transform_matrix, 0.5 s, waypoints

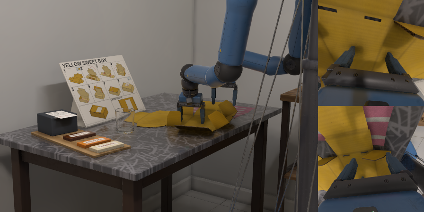R 434 -159 826, 2 0 -100, -88 -47 -2, 85. L 474 16 768, 12 -23 -97, 89 46 0, 89. Base. Camera -893 1571 1271, 70 -69 -21, -70 -71 1
right matrix: 0.469 -0.883 0.018 0.434 -0.883 -0.469 0.002 -0.159 0.007 -0.017 -1.000 0.826; gripper: 0.085
left matrix: -0.447 0.887 0.119 0.474 0.857 0.462 -0.227 0.016 -0.257 0.001 -0.967 0.768; gripper: 0.089
base: 0.000 0.000 0.000

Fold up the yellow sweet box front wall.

right matrix: 0.470 -0.881 0.045 0.359 -0.882 -0.467 0.071 -0.119 -0.042 -0.073 -0.996 0.780; gripper: 0.070
left matrix: -0.452 0.885 0.111 0.474 0.856 0.465 -0.227 0.015 -0.252 -0.008 -0.968 0.752
base: 0.000 0.001 0.000
